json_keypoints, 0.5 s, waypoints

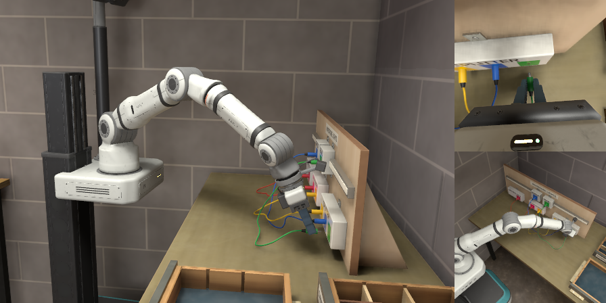R 759 -359 70, 44 4 -90, 9 -100 0, 12. Base. Camera 729 -1375 476, -18 96 -21, 98 19 2
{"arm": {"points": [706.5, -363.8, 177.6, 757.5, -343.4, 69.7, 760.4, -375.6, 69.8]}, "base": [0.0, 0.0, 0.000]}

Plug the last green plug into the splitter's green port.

{"arm": {"points": [721.8, -363.5, 176.3, 773.2, -349.4, 68.3, 775.0, -369.3, 68.4]}}
